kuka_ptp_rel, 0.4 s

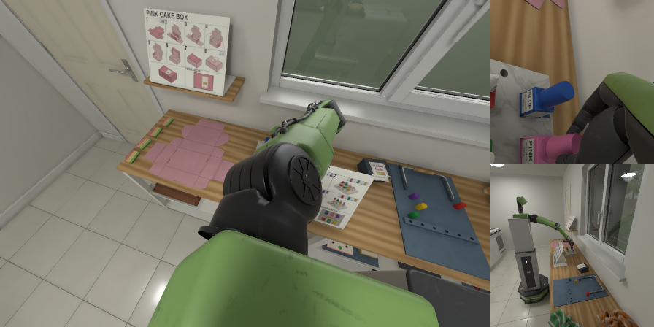R joints -52 65 54 -1 83, 87 -743 860, -24 -24 -94, 80 -59 -6, 11, tips 15 28 124, 16 63 124, 7 45 63, -10 43 56. Torso joints 841. Base. Head -72 56. Camera 72 -66 1585, 17 -53 -83, -95 -31 0

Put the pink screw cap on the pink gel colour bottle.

PTP_REL {A1 -0.82, A2 0.09, A3 1.12, A4 -3.46, A5 13.53}
GRIP(0.0)
SET_thumb({thumb_x -2.2, thumb_y -8.0, thumb_z 2.8})
SET_index({index_x -0.6, index_y 7.9, index_z 3.1})
